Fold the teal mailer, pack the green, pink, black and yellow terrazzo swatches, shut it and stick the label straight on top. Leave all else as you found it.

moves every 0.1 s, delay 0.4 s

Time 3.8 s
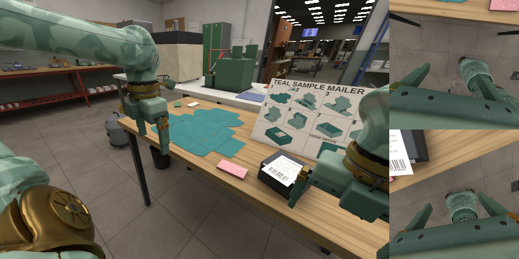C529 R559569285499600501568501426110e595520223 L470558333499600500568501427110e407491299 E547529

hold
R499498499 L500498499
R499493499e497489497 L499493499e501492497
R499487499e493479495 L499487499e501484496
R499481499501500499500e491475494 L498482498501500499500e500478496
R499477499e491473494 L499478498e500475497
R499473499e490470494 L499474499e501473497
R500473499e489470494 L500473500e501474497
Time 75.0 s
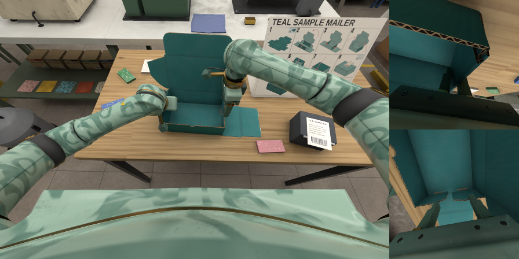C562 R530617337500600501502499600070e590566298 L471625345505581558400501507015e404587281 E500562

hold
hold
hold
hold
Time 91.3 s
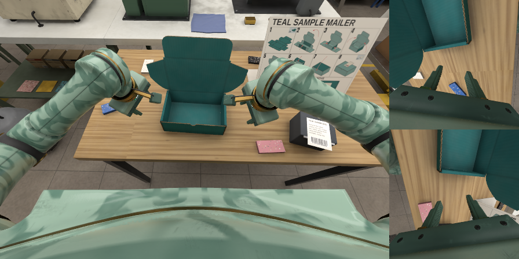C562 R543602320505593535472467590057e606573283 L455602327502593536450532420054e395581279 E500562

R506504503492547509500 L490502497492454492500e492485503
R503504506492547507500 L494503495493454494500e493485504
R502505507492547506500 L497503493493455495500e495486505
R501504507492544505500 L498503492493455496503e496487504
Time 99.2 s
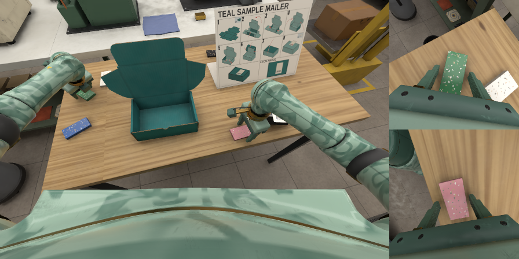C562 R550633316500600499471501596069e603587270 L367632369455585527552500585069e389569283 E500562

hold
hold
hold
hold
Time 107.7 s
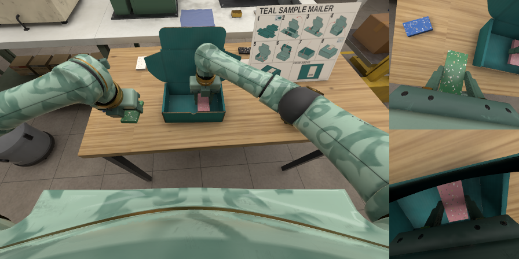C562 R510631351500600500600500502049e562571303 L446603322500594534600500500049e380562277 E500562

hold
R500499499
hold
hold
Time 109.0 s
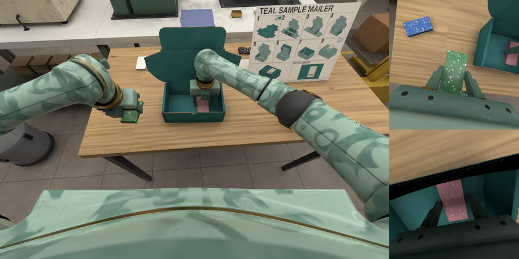C562 R510634351500600500600500502061e561573302 L446603322500594534600500500049e379562277 E500562

R500494500
R500487499 L501499500
R501474499 L507499504
R502462498 L516499510
R507453497 L529499520
R514450493500500500503 L540499527
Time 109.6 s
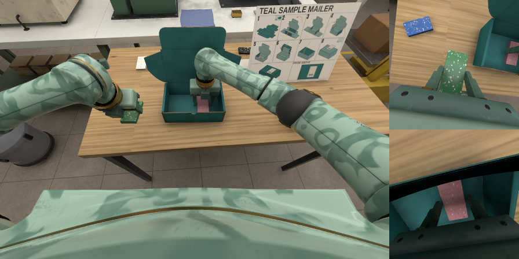C562 R510632351500600500600500502061e561572302 L446603322500594534600500500049e379562276 E500562

R524454486 L546498531500499500500
R534459480499500500504 L549498532
R540465474 L549499532
R542469469498501499506 L546502531e549506520
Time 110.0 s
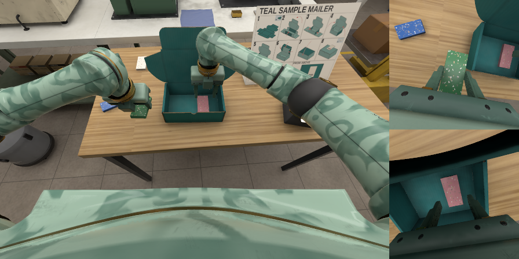C562 R512615350500600501600500502064e566566305 L455603328500594534600500501049e386564283 E500562

R543470467 L539510525
R544471467499501499505 L531520518501499499500
R543472468e544480477 L522531511
R540474470 L514538506
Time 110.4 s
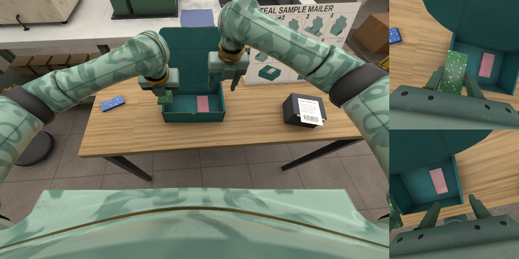C562 R526598341499600501600501501075e583557304 L475603342499594533600501502049e407565298 E500562

R530480477 L506541502
R519486484 L501540500
R509493492 L500533500
R503498497499501500503 L500525500
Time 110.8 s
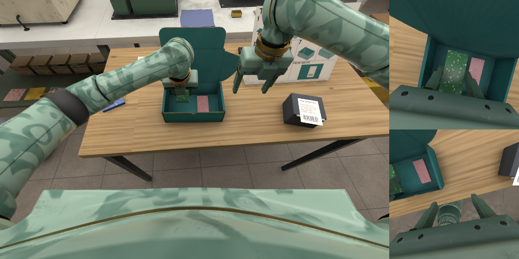C562 R544586328500600502600500500079e604547296 L487614350499594533600500503049e422570301 E500562

R501500499499500500500 L499516499
L498510499500500500511
hold
hold
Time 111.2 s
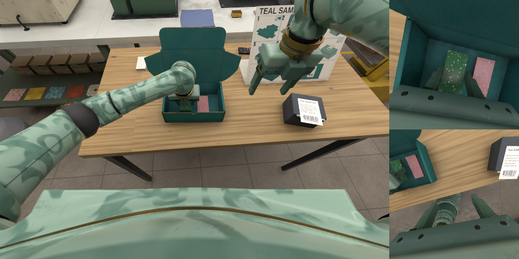C562 R551580322500600501600500500080e613542290 L489630350499594534600500502049e426578297 E500562

L500500499
hold
hold
hold
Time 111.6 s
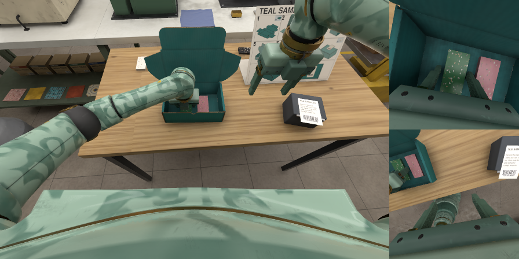C562 R551581322500600500600500500082e613542289 L489633350499594535600500502061e426580295 E500562

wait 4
R499499500
hold
hold
R500500499
hold
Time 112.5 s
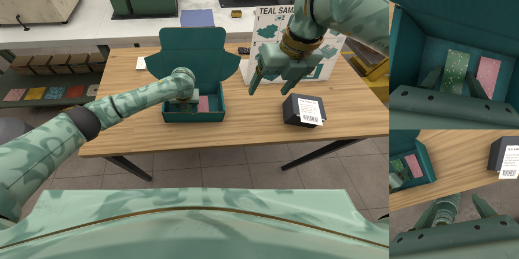C562 R551581322500600500600500500082e613542290 L489633350499594534600500502061e426580296 E500562

L500497499
L500492499
L500480500
L500467500
L496457497
L490451494
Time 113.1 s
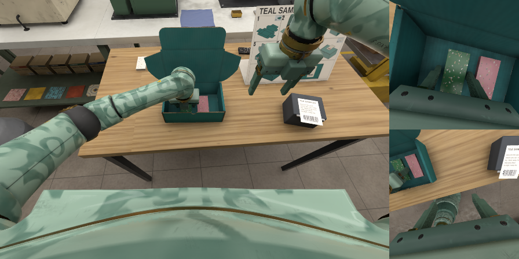C562 R551581322500600500600500500082e613542290 L489633350499594534600500502061e426580296 E500562

L481451489498500501503
L471456483496501501500
L464462477493501500505
L459467473490500500500
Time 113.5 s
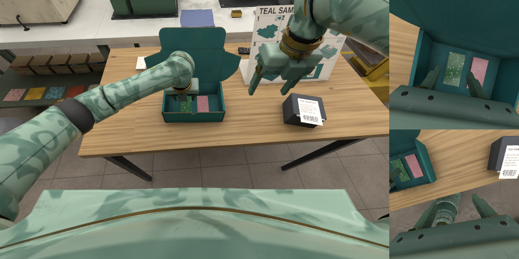C562 R551581322500600500600500500082e613542290 L488620350500594534600500502061e424575298 E500562

L457469470488500500506
L456470469486501500500
L456470469486501500505
L458471471487501501500
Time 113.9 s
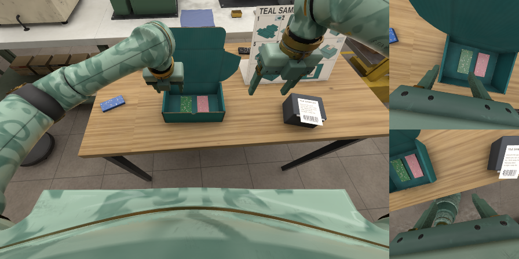C562 R551581322500600500600500500082e613542290 L474599341500596528600500501069e411565300 E500562

L465476475489500501500
L475483482491500500500
L485490489494500500500
hold
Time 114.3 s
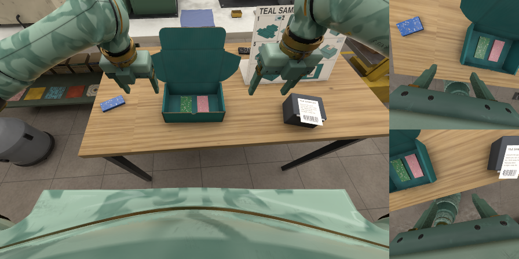C562 R551581322500600500600500500082e613542290 L456587329500599511600500500080e393551295 E500562

L499499499499500501503
hold
hold
hold
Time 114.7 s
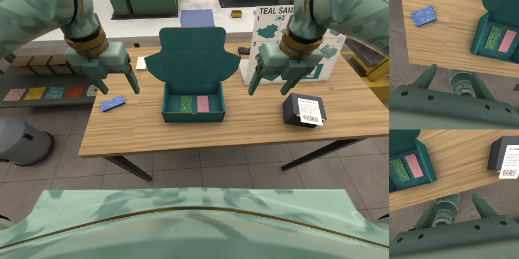C562 R551581322500600500600500500082e613542290 L446580322500600501600500500080e384543289 E500562

hold
R500497500e500493500 L500497499
R500491499e502476498 L500491499e497477497
R500482499e503461495 L500483499e496458494
R501475499e502455494 L500475498e497453493
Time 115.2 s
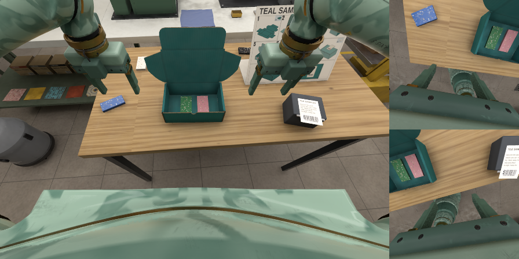C562 R551581322500600500600500500082e613542290 L446580322500600500600500500083e384542289 E500562

R501472499e500455494 L500472498e499455494
R500474499e499460495 L500473500e500459494
R500476500e499464496 L500476501e501464495
R500479500e499470496 L500479500e501470496
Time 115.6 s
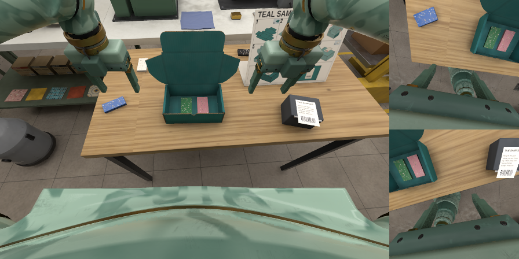C562 R551580323500600500600500500082e613537290 L446580323499600500600501500083e383537290 E500562

R500480500e498471497 L500480500e501470496
R500483500e498471497 L500482500e501470496
R500489500e498477498 L500489500e501477497
Re500488498 Le500489498
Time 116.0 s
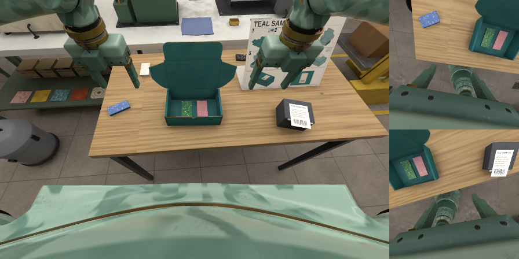C562 R551578326500600500600500500082e613529291 L446578326499600500600501500083e384529290 E500562

hold
hold
hold
hold
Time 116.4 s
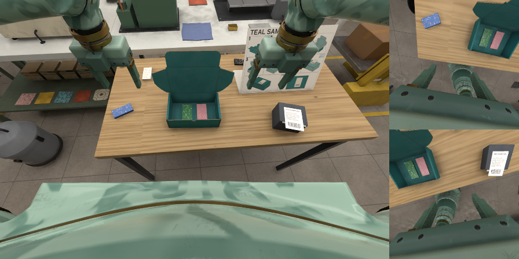C562 R551581328500600500600500500082e612526292 L446581328499600500600501500083e384526291 E500562

hold
B499499501
B498497502
B498494503
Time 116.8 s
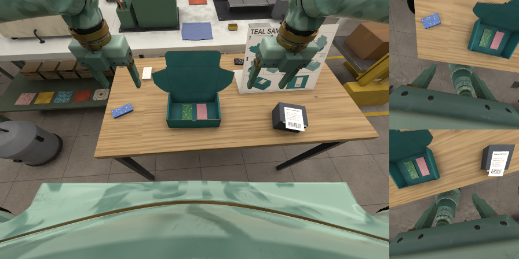C562 R551581328500600500600500500082e613524291 L446580328499600500600501500083e384524290 E500562

B497492504
B497491505
B496490506
B495487507
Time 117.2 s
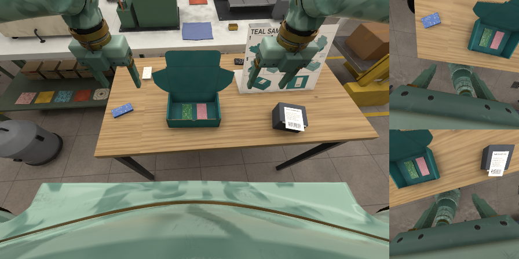C562 R551580328500600500600500500082e613524291 L446580328500600500600500500083e384524290 E500562

B494485507
B494484508
B493482510
B492480511
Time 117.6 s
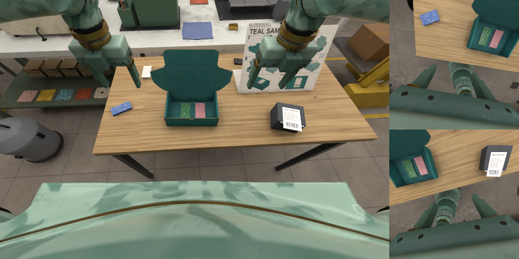C562 R551581328500600500600500500082e612524291 L446580328500600500600500500083e384524291 E500562

L500500499 B492478511
B491476512
B490474513
B490473514
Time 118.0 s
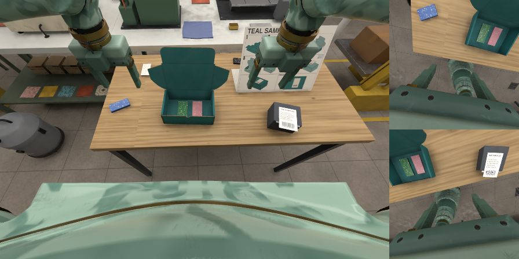C562 R551581328500600500600500500082e612524291 L446580328500600500600500500083e383524291 E500562

B490472515
B489470516
B488468517
B487467517
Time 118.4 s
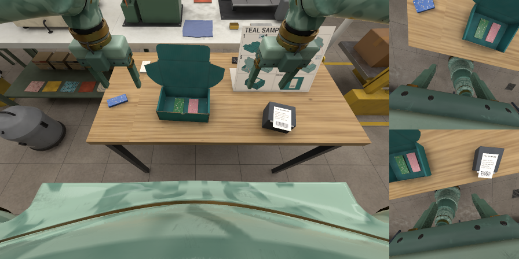C562 R551580328500600500600500500082e611524291 L446580328499600500600501500083e383524291 E500562

B487465518
B487464519
B486463519
B486461520
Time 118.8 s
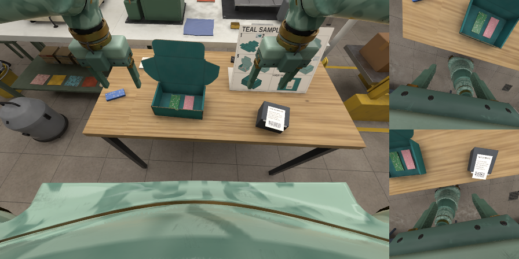C562 R551580328500600500600500500082e613524291 L446581328499600500600501500083e384524290 E500562

B486460521
B485459521
B484458521
B484457523
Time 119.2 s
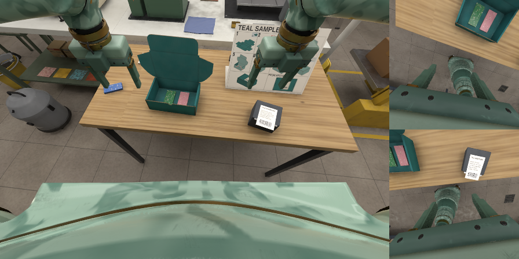C562 R551580328500600500600500500082e611524291 L446581328499600500600501500083e383524292 E500562

B484456523
B483455523
B483454524
B483453525
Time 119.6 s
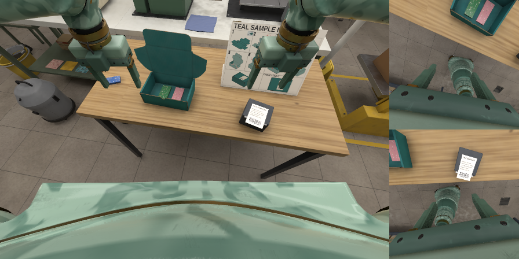C562 R551580328500600500600500500082e611524291 L446580328499600500600501500083e382524292 E500562

B483452525
B482451525
B482451525
B482451525
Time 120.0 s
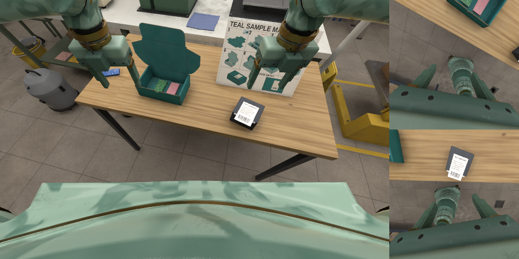C562 R551580328500600500600500500082e611524291 L446580328499600500600501500083e382524292 E500562

B482450526
B482449526
B482449526
B481449527
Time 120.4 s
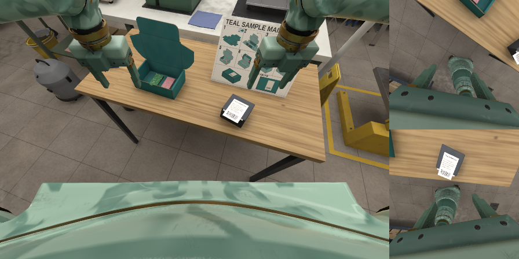C562 R551580328500600500600500500082e612524291 L446580328499600500600501500083e384524290 E500562

B481449527
B481449527
B481449526
B482448526
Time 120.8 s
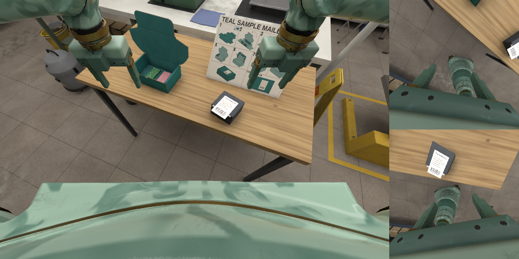C562 R551580328500600500600500500082e610524291 L446580328499600500600501500083e382524293 E500562

B482448527
B481449527
B481450526
B482450526
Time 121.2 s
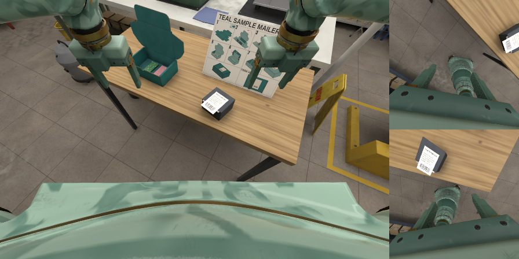C562 R551580328500600500600500500082e613524291 L446580328499600500600501500083e384524290 E500562

R500500500 B482449526
B482450526
B482451526
B482451525
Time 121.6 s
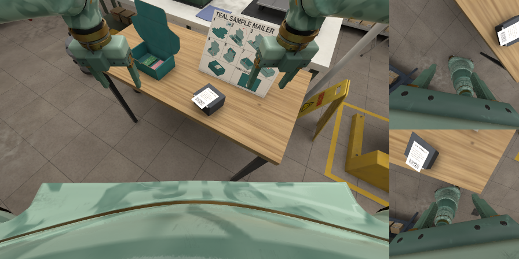C562 R551580328500600500600500500082e611524291 L446580328499600500600501500083e382524293 E500562

B483452525
B483453524
B483453524
B483454524
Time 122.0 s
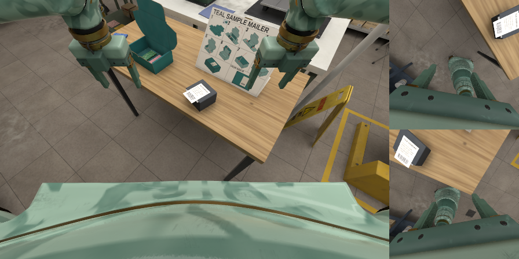C562 R551581328500600500600500500082e610524291 L446580328499600500600501500083e382524293 E500562

B484456523
B484457522
B484457522
B485458522
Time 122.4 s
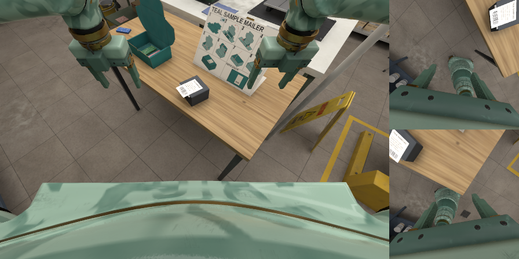C562 R551581328500600500600500500082e611524291 L446580328499600500600501500083e382524292 E500562

B485460521
B485461520
B486462520
B487464519
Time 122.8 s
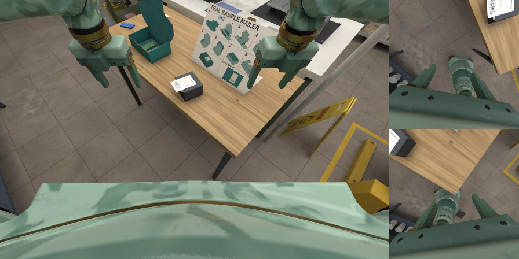C562 R551581328500600500600500500082e611524291 L446580328499600500600501500083e383524292 E500562

B487465518
B488466517
B488468517
B488470516
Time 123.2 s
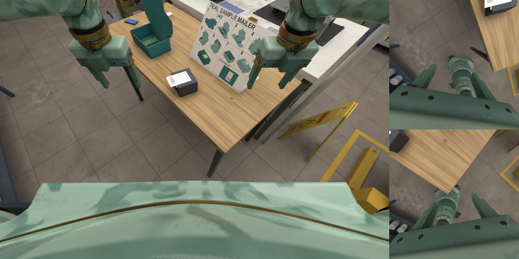C562 R551581328500600500600500500082e611524291 L446580328499600500600501500083e383524292 E500562

B489471515
B490472514
B490474514
B491476513
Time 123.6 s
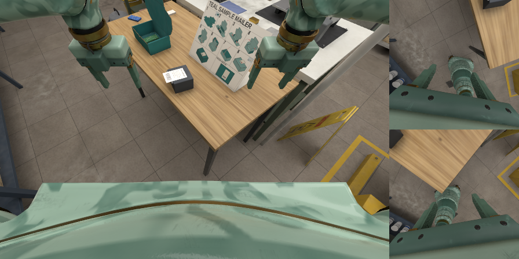C562 R551581328500600500600500500082e612524291 L446580328499600500600501500083e384524290 E500562

B492478511
B492479510
B493481510
B494483509
